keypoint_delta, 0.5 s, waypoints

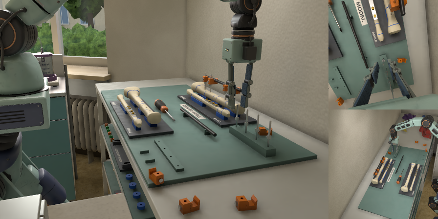R 221 238 864, 0 100 0, 95 0 31, 31. Base. Camera 357, 0 29 96, 100 0 0

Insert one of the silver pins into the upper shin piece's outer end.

R500540498500501500500501500 B500500500
